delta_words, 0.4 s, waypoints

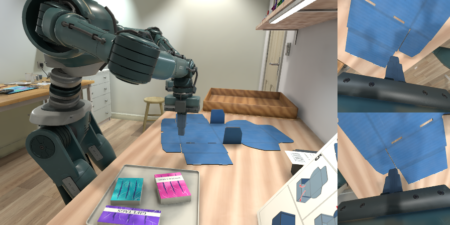R 49 275 724, 1 100 -2, 97 -1 -23, 0. L 48 275 1086, 1 100 1, -96 1 -28, 0. Base. Camera 345, 1 28 96, 100 -2 0

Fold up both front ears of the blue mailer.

R left 27 down 38 near 7 tipnear 2 tipleft 1 L left 31 down 40 away 12 tipaway 2 B500500500
